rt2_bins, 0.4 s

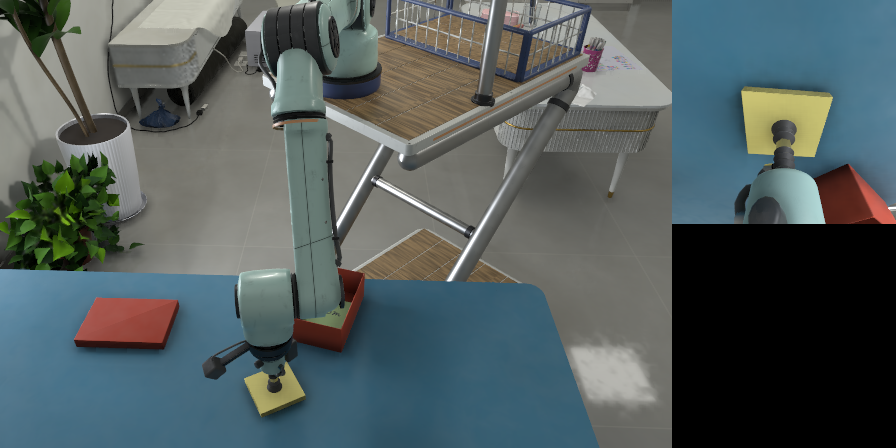R 791 345 12, 0 0 -100, 4 -100 0, 0. Camera 1114 842 778, -54 -59 -60, -74 68 0

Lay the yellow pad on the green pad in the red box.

0 129 128 124 128 128 128 255
